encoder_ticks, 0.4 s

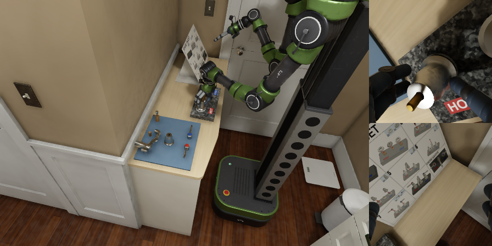R joints 51 -14 138 44 -88 82, 391 -467 317, 46 -45 -77, -71 -71 0, 126, tips 0 -75 146, 12 74 147, -12 74 147. L joints -38 10 81 19 -92 87, 443 -43 78, 24 27 -93, -62 -69 -37, 48, tips 0 33 145, 12 -32 147, -12 -32 147. Torso joints 813. Base. Camera 333 1028 988, 13 -69 -71, -97 -24 5
2629,1883,3616,2547,1044,2979,126,0,-75,146,12,74,147,-12,74,147,1614,2163,2971,2259,997,3035,48,0,33,145,12,-32,147,-12,-32,147,813,0,0,2048

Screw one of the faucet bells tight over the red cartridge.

2629,1883,3616,2547,1044,2979,126,0,-75,146,12,74,147,-12,74,147,1623,2186,2942,2208,1166,3552,48,0,32,145,12,-32,147,-12,-32,147,813,0,0,2048
